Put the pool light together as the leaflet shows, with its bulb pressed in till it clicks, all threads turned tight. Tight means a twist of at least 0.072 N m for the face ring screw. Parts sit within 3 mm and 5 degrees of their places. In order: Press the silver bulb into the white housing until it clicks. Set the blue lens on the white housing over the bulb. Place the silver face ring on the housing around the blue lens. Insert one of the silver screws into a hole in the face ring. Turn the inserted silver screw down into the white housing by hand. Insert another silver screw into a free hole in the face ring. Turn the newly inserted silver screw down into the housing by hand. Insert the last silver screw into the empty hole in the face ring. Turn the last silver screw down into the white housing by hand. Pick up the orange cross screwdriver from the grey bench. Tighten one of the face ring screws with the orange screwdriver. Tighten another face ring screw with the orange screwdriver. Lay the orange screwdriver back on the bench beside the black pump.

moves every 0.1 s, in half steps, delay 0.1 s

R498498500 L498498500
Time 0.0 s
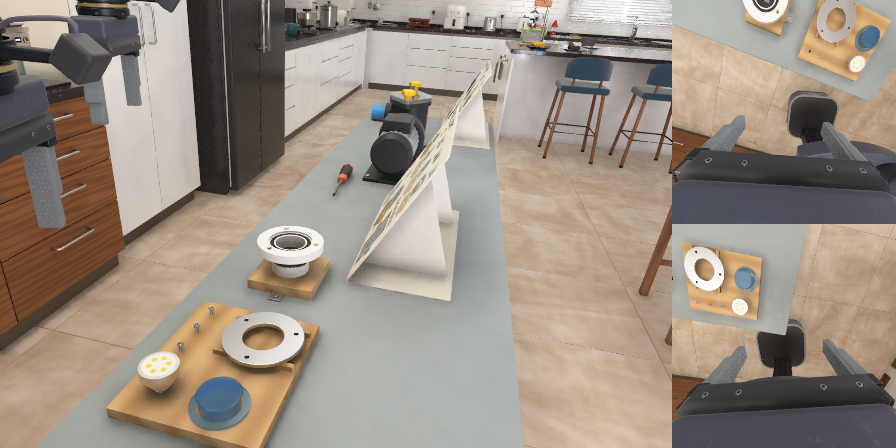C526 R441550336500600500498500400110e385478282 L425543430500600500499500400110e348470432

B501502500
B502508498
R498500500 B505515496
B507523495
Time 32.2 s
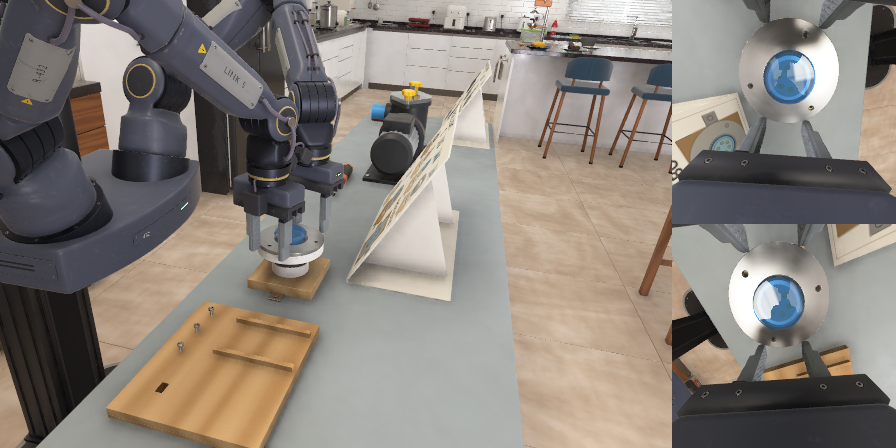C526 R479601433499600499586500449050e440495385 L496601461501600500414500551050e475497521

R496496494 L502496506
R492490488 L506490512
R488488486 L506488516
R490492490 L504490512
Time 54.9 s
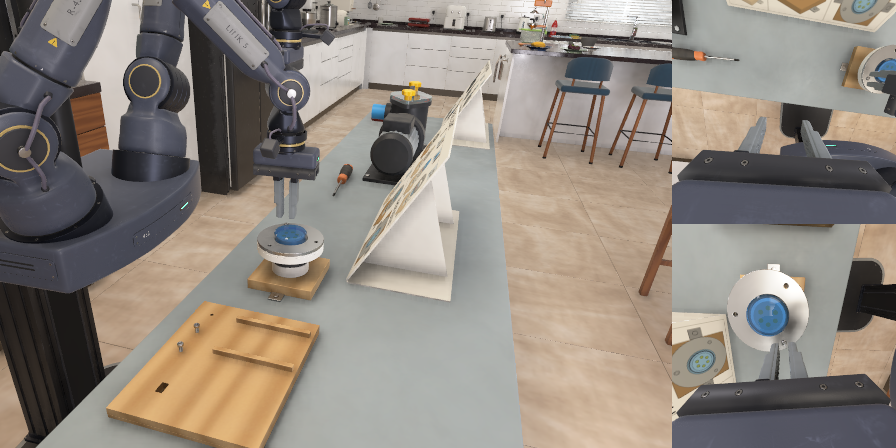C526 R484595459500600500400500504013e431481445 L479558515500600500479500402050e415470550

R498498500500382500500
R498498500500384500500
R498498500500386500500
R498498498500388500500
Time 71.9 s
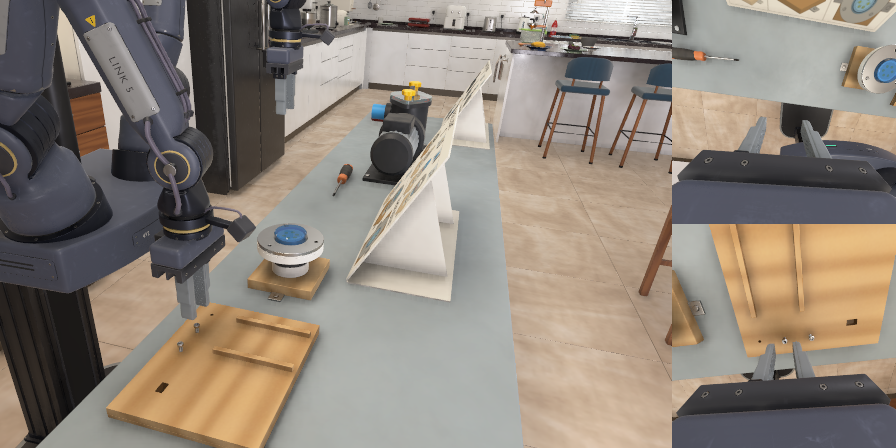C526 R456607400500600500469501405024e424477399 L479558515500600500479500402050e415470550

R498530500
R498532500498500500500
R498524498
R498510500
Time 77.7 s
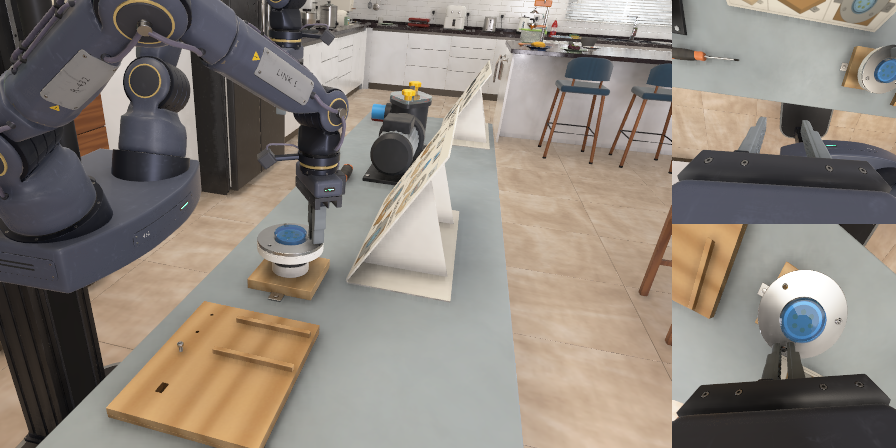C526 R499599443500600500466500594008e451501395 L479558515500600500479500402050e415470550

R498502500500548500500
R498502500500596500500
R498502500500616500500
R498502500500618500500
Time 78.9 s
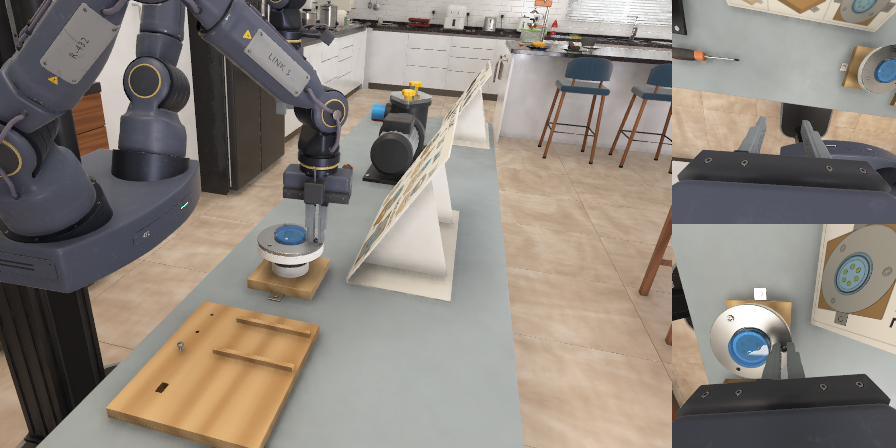C526 R499599443500600500597500474008e447491412 L479558515500600500479500402050e415470550

R498502500500618500500
R496502500500620500500
R496502500500620500500
R496502498500616500500
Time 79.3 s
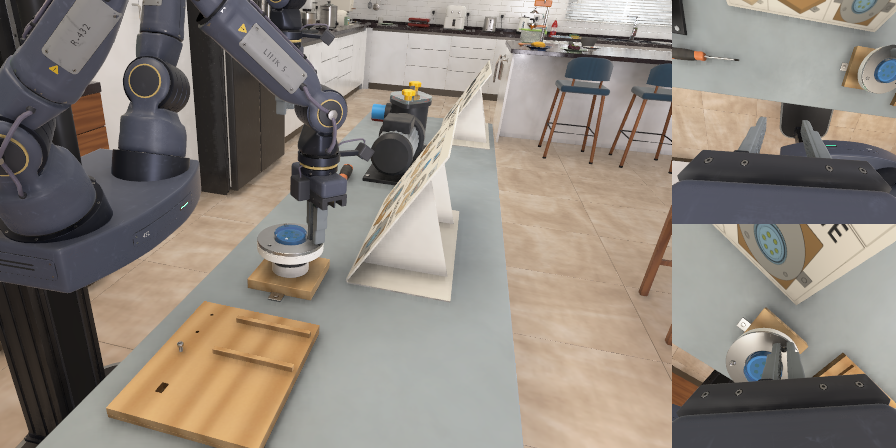C526 R499599443500600500543500410008e445488420 L479558515500600500479500402050e415470550

R496502498500616500500
R496502498500616500500e492498554
R496502498500616500500
R496502500500616502500
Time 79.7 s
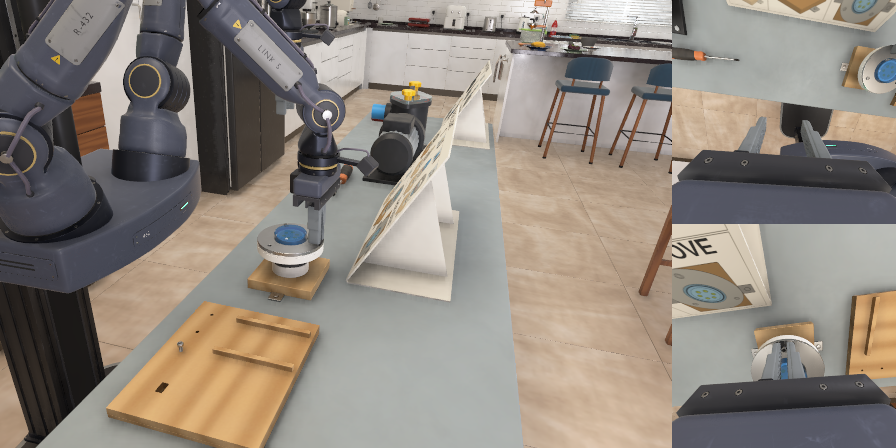C526 R499599443500600500469500405008e443486430 L479558515500600500479500402050e415470550

R496502498500618502500
R496502498500616500500
R496502498500618500500
R496502498500616500500
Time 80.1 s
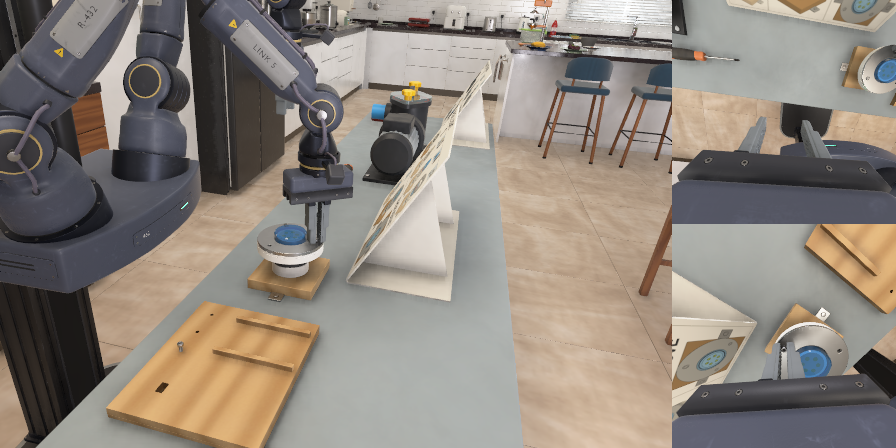C526 R499599443500600500404500472008e442487440 L479558515500600500479500402050e415470550

R496502498500616500500
R496502498500616500500
R496502498500620502500
R496502498500616502500
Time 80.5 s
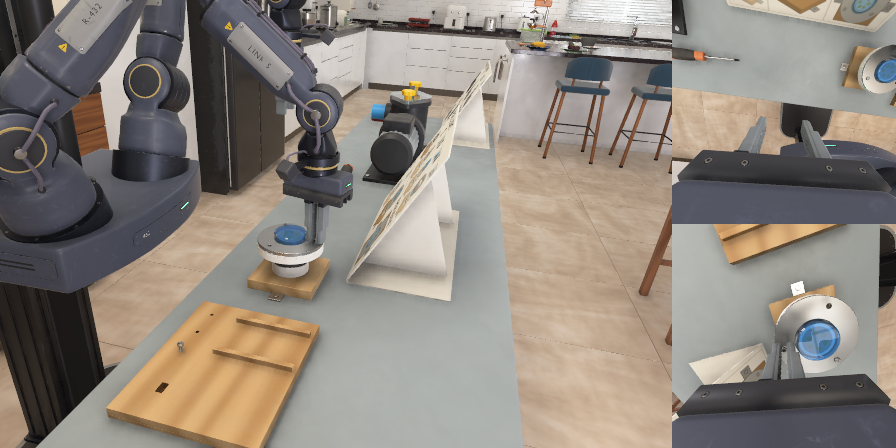C526 R499599443500600501416500554008e440489450 L479558515500600500479500402050e415470550

R498502498498618500500
R498502498498610500500
R498500498500570500500
R498500498500526500500
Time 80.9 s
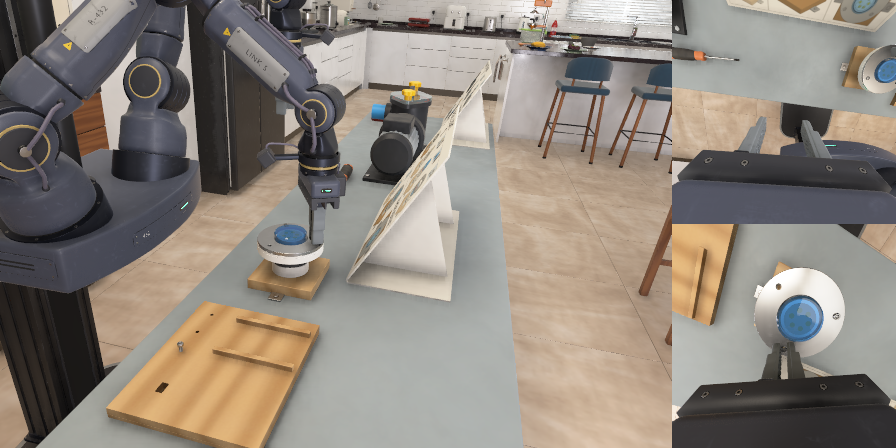C526 R499599443500600500481500598008e439493460 L479558515500600500479500402050e415470550

hold
hold
R498500498500500500510
R498500498500500500505
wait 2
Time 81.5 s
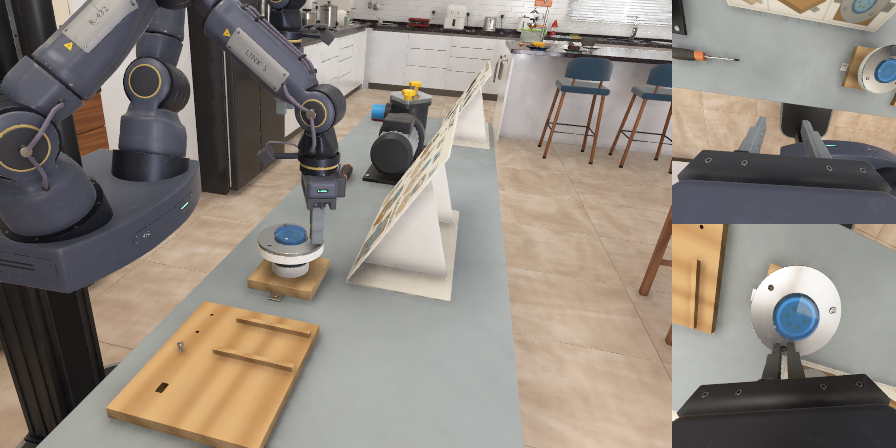C526 R499599443500600500486500599008e438494461 L479558515500600500479500402050e415470550

hold
hold
R498496500
R498486500
R500474500500492500500
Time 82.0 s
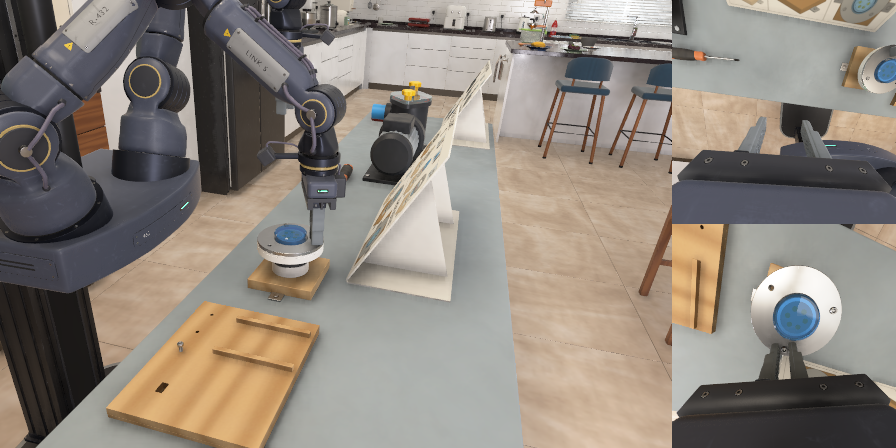C526 R499599443500600500486500599013e438494461 L479558515500600500479500402050e415470550

R500476500500452500500
R498484498500410500500
R498492498500390500500
R498498498500386500500
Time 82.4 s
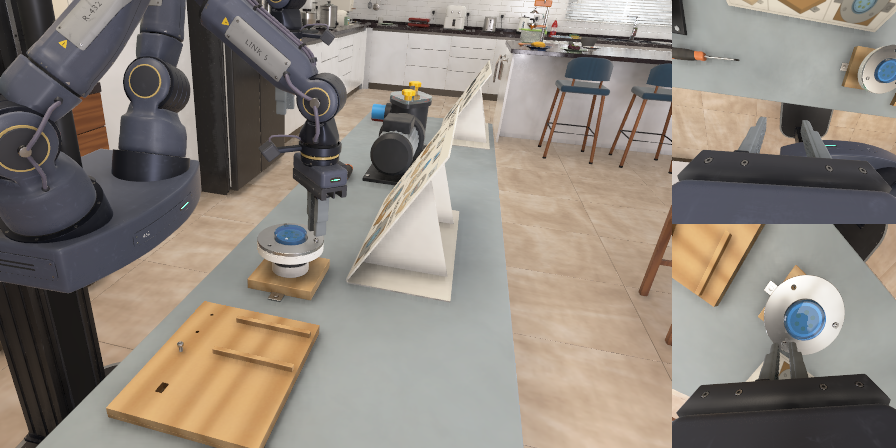C526 R499595443500600500444500583013e437490457 L479558515500600500479500402050e415470550

R498500500500382500500
R498498498502386500500
R498498498502386500500
R498498498500386500500
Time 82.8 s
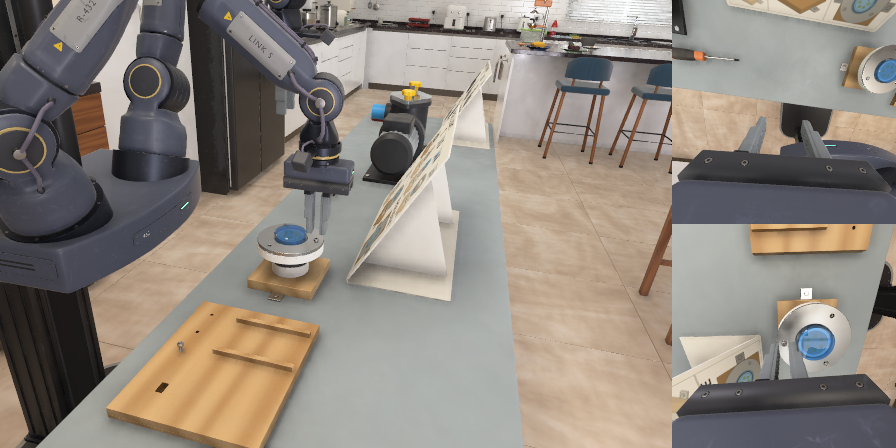C526 R499595443499600500401499511013e439487446 L479558515500600500479500402050e415470550

R498498500500384500500
R498498500500382500500
R498500498500384500500
R498500498500386500500
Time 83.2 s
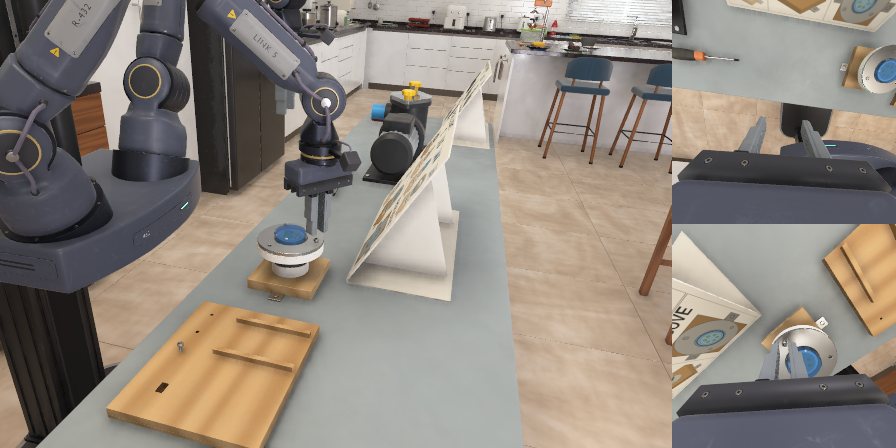C526 R499595443500600499427499431013e440485436 L479558515500600500479500402050e415470550

R498498500502384500500
R498498500502384500500
R498498498500386500500
R498498498500386500500e508506468
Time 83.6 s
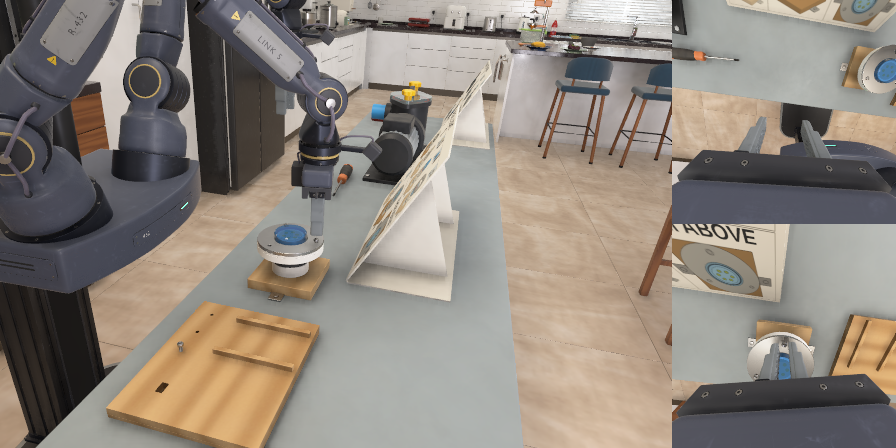C526 R499595443500600500506500400013e442485426 L479558515500600500479500402050e415470550

R498498500500388500500
R496500500500388500500
R498500500500386500500
R498500498500382500500
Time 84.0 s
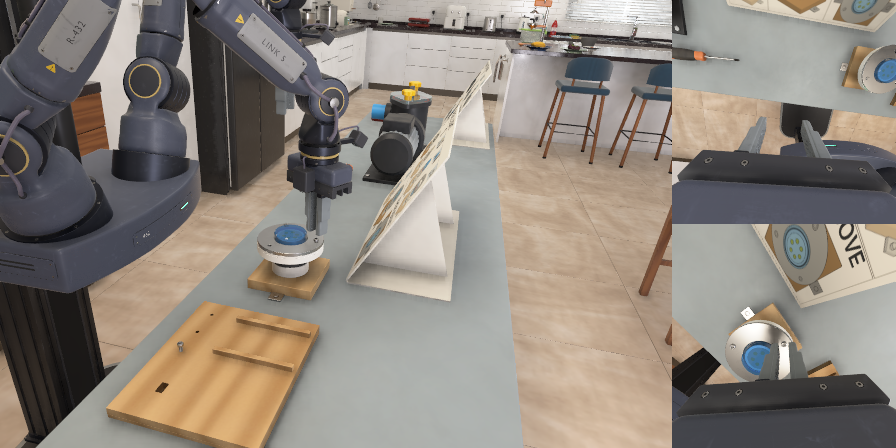C526 R499595443500600500579500439013e444486419 L479558515500600500479500402050e415470550

R498498498500384500500
R496498500500384500500
R498500500500384500500
R498500500500384500500
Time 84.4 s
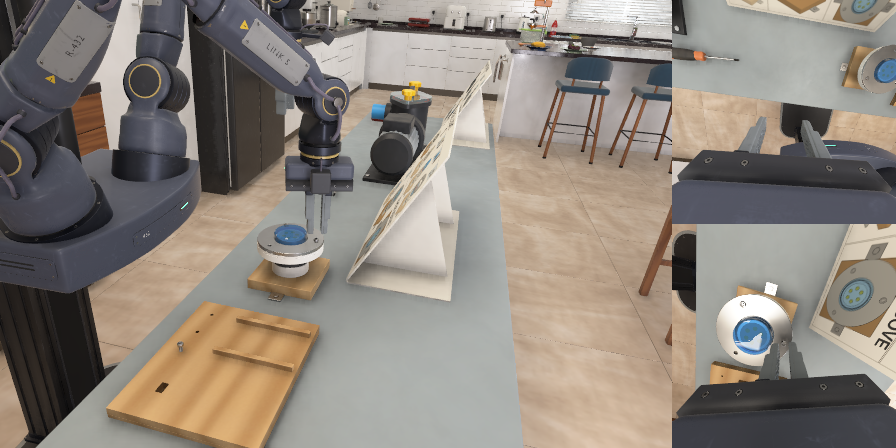C526 R499595443500600500599500510013e445489410 L479558515500600500479500402050e415470550

R498498500502384500500
R498498500502384500500
R498500498500382500500
R498500500500382498500
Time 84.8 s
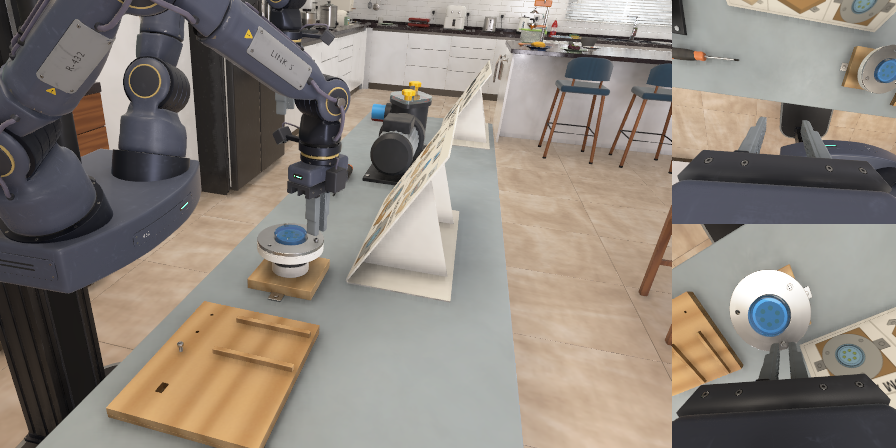C526 R499595443500600500548500588013e447493403 L479558515500600500479500402050e415470550

R498502500500384500500
R498508500500392500500
R498518500502432500500
R498524500500478500487
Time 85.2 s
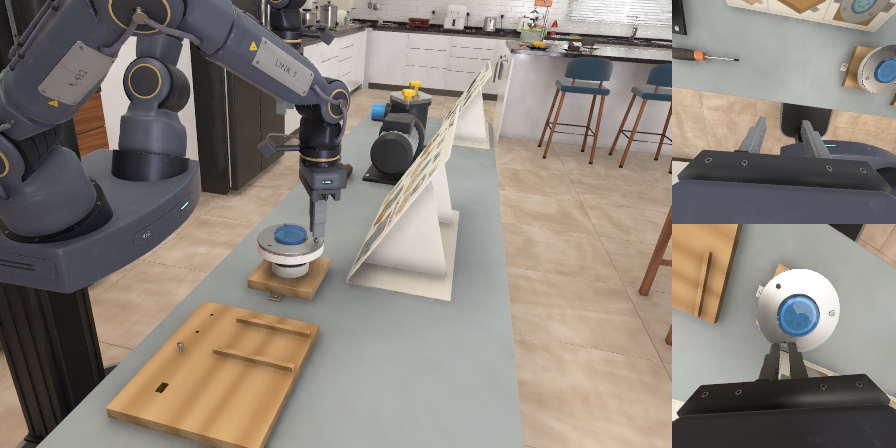C526 R499596443500600500469500595013e450498397 L479558515500600500479500402050e415470550

R498518498
R498506500
R498498500502500500500
R498498500
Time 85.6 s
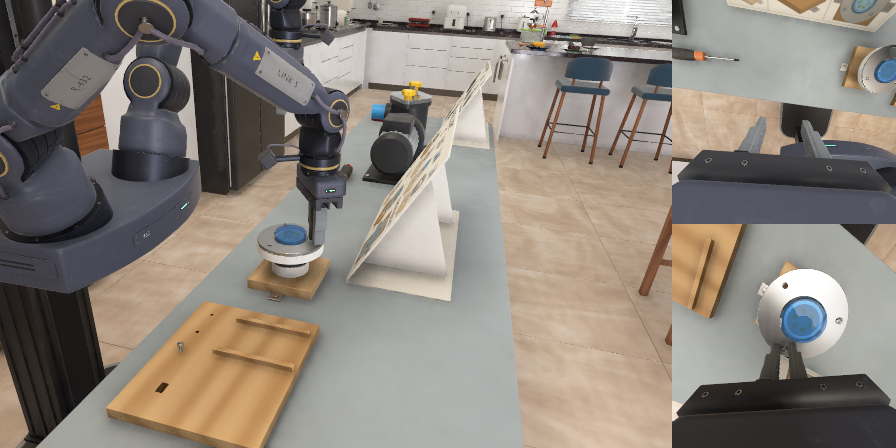C526 R499599443500600500466500594008e451501396 L479558515500600500479500402050e415470550

hold
R498498500500508500500
R498498500500548500500
R498498500500592500500
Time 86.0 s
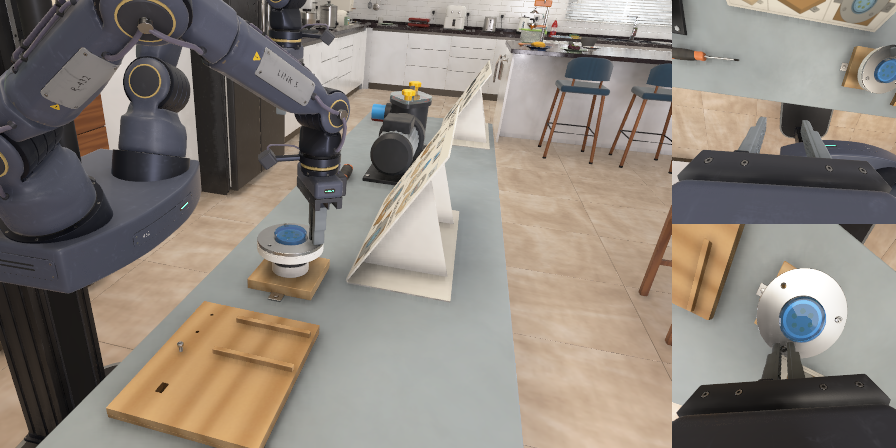C526 R499599443500600500471500596008e451501396 L479558515500600500479500402050e415470550

R498498500500614500500
R498498500500612500500
R498498500498616500500
R498498500498614500500
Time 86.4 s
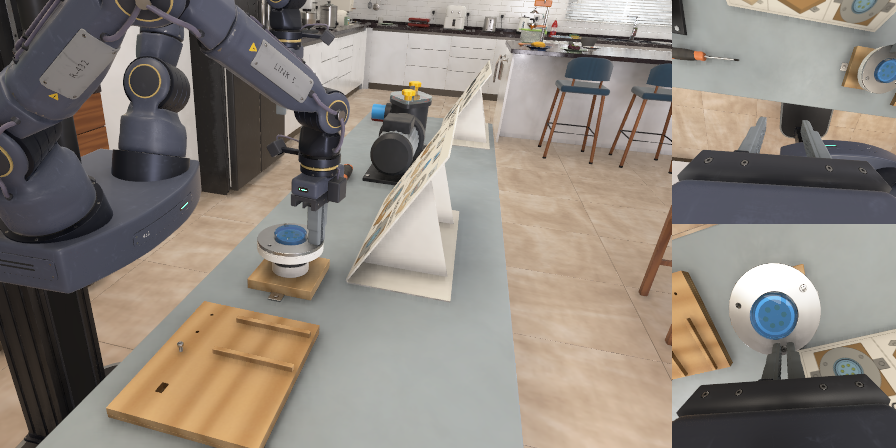C526 R499599443500600501551500586008e450496402 L479558515500600500479500402050e415470550

R498498500500618500500
R498498500500616500500
R498498500500616500500
R498498502500614500500
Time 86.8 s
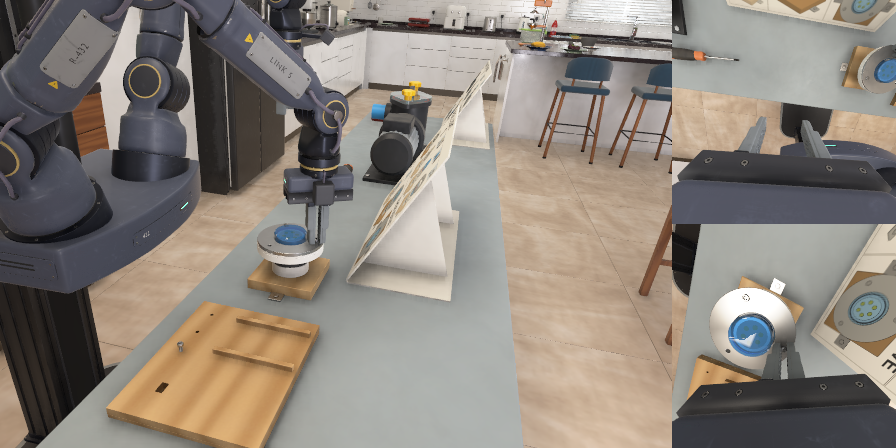C526 R499599443500600500599500517008e448492409 L479558515500600500479500402050e415470550

R500498502500618500500
R500498502500616500500
R500498500500614500500
R500498500498614500500
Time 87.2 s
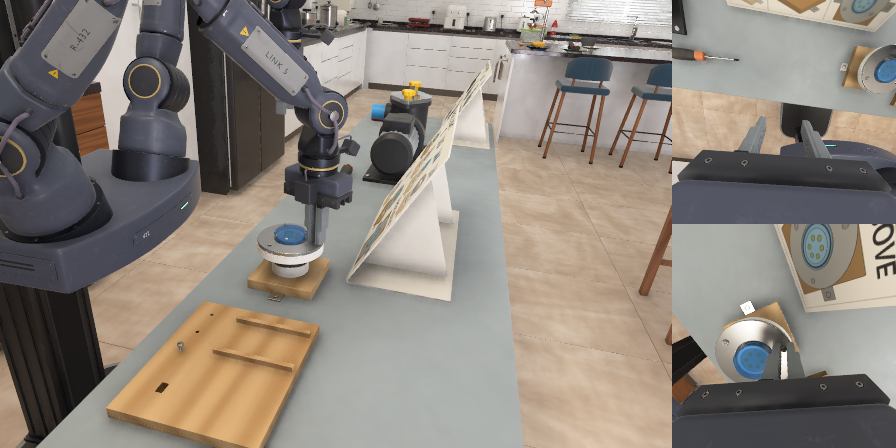C526 R499599443500600500577500436008e446489417 L479558515500600500479500402050e415470550

R500498500498618500500
R500498500500614498500e490492550
R500498500500616498500
R500498500500614498500
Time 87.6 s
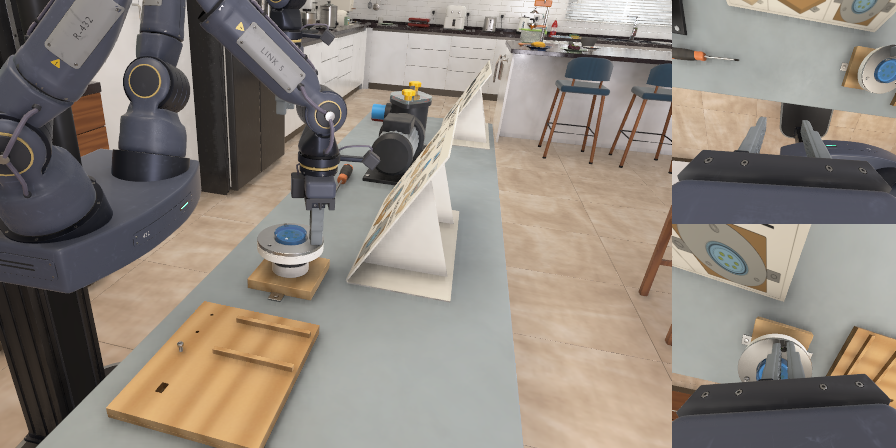C526 R499599443499600500511500401008e444487426 L479558515500600500479500402050e415470550

R500498500498614500500
R500498500498616500500
R500498498500614498500
R500498498500618498500
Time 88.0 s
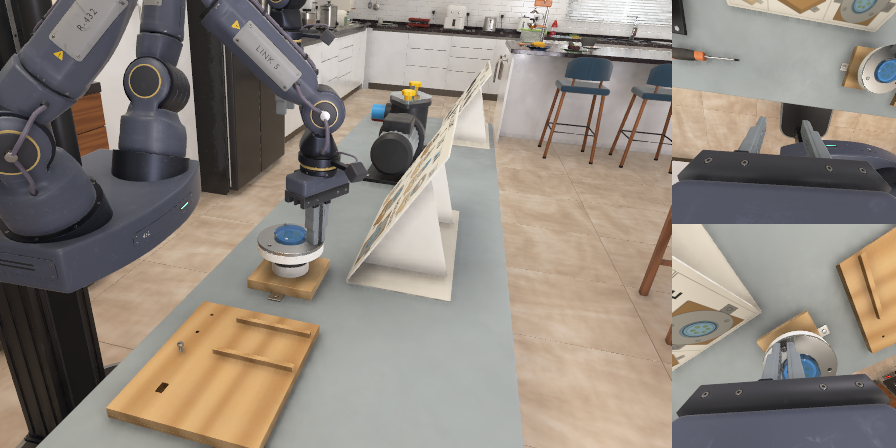C526 R499599443499600500432499426008e443487436 L479558515500600500479500402050e415470550

R500498498500614500500
R500498498498616500500
R500498498498616500500
R500498498498618500500
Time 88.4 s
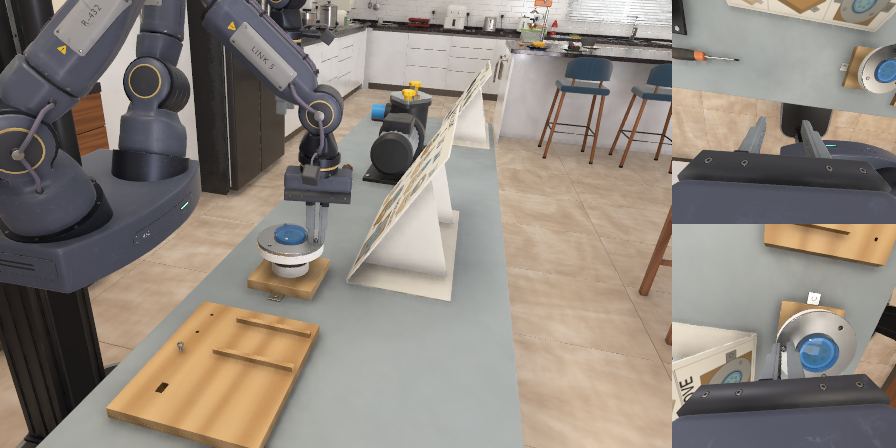C526 R499600444499600500401499515008e441488446 L479558515500600500479500402050e415470550

R498498498500616498500
R498496498500616498500
R498496498498616500500
R498496498498606500500
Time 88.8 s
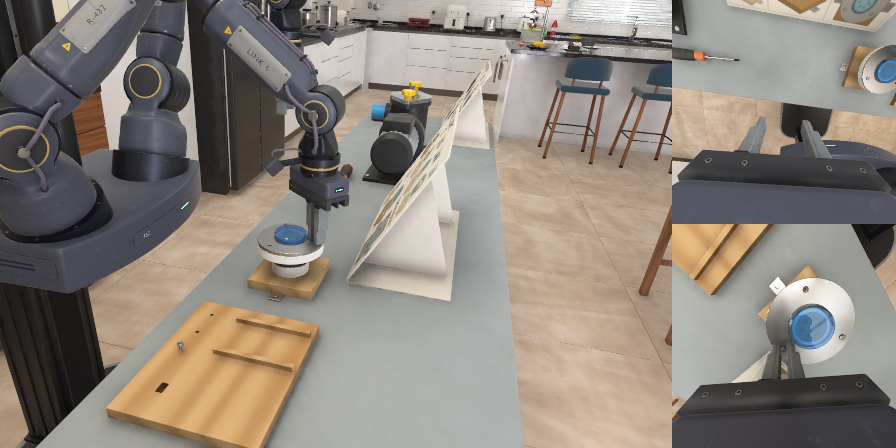C526 R499600443500600501448499586008e439492456 L479558515500600500479500402050e415470550

R498496498500566500500
R498496498500524500500
hold
hold
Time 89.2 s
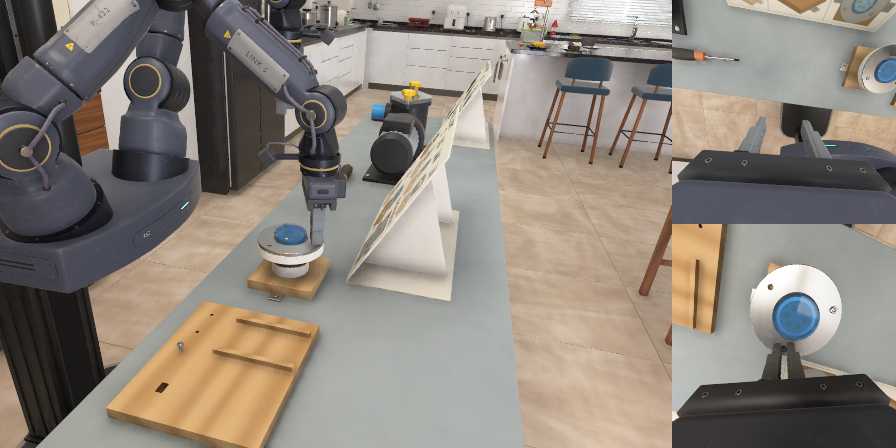C526 R499600443500600500486500599008e439495462 L479558515500600500479500402050e415470550

hold
hold
hold
R496494498
hold
hold
R496494498500500500510
R496494498500500500505
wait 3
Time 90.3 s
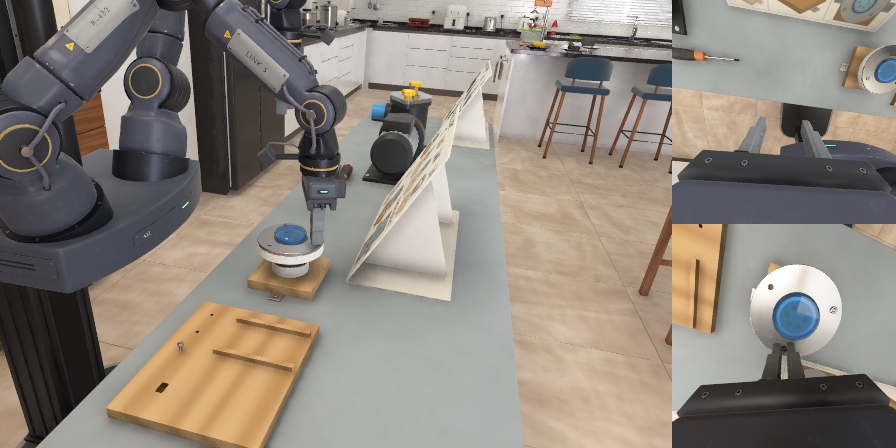C526 R499600443500600500486500599008e438495462 L479558515500600500479500402050e415470550

hold
R500498498
R500488498
R498476498500492500500
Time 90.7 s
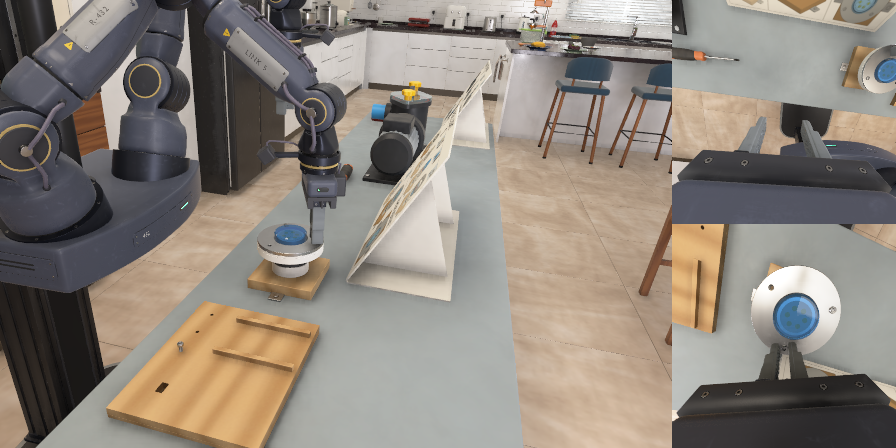C526 R499599443500600500486500599013e438494462 L479558515500600500479500402050e415470550

R496476498500452500500
R498486498500410500500
R498494498500390500500
R498496500500382500500
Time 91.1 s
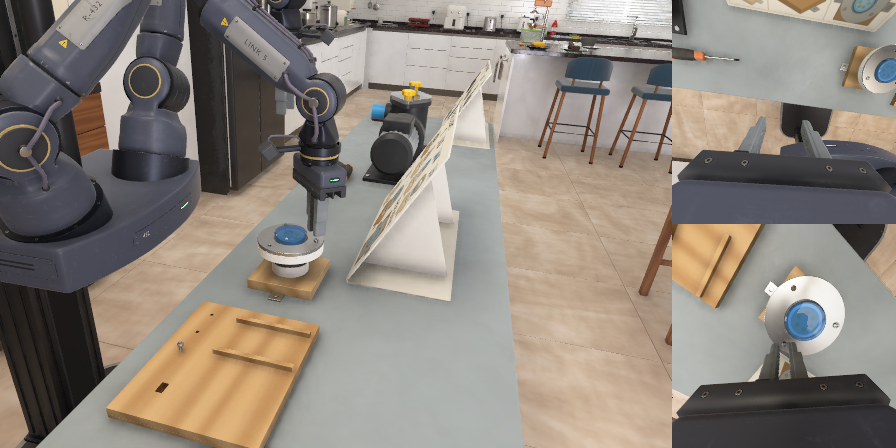C526 R499595443500600500444500583013e437491458 L479558515500600500479500402050e415470550

R498498500500384500500e506484458
R498498500502384500500
R498498500502384500500
R498498498500384500500
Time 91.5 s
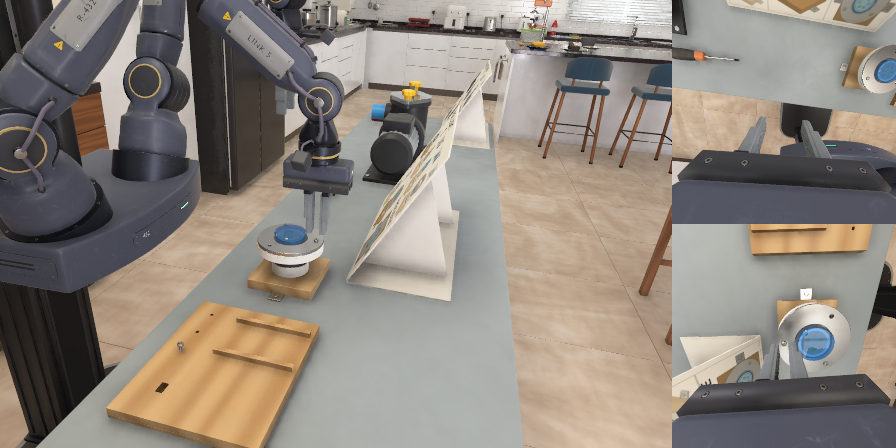C526 R499595443499600500401499511013e438487448 L479558515500600500479500402050e415470550

R498498498500386500500
R498498500500386500500
R498498498500386500500
R498498498500384500500
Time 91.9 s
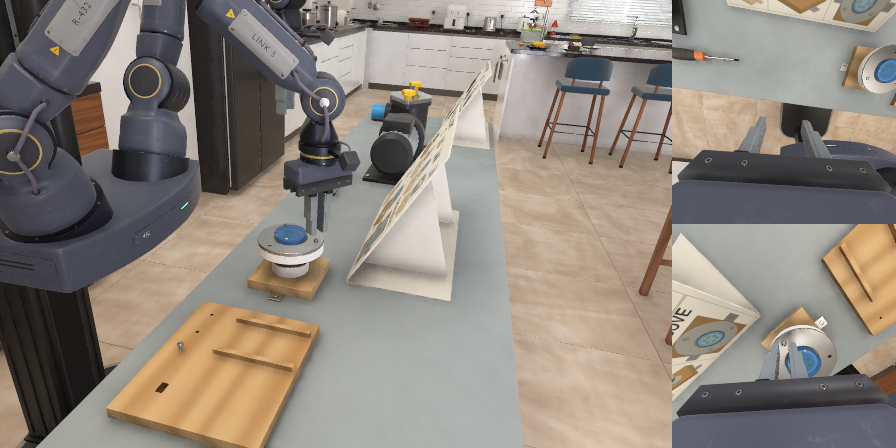C526 R499595443500600500428500431013e440485438 L479558515500600500479500402050e415470550

R498500500502386500500
R498500500502384500500
R498498498500384500500
R498498498500386500500
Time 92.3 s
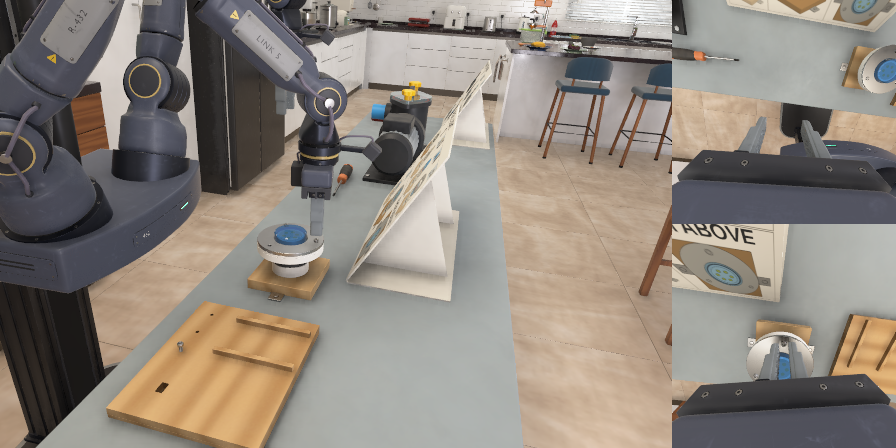C526 R499595443500600500505500400013e442485427 L479558515500600500479500402050e415470550

R498498500500384500500
R498498500500384500500e508508468
R498500500500386500500
R498500500500386500500
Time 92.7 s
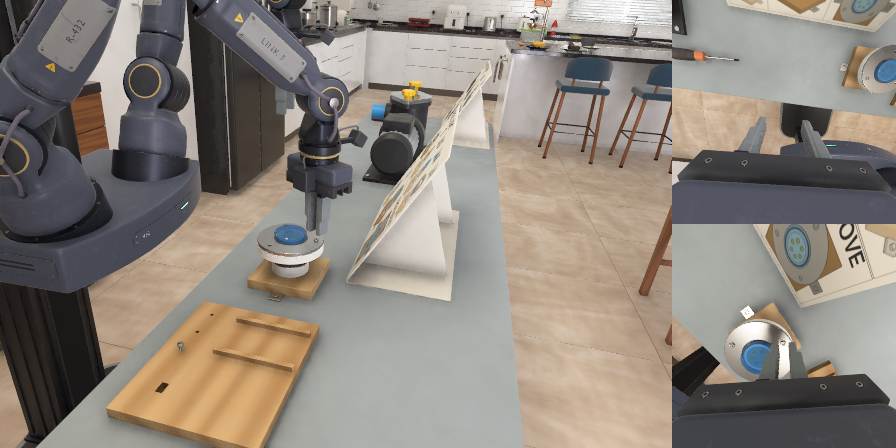C526 R499595443500600500573500431013e443486419 L479558515500600500479500402050e415470550

R498500498500384500500
R498498500500386500500
R496498500500384500500
R498498500500384500500
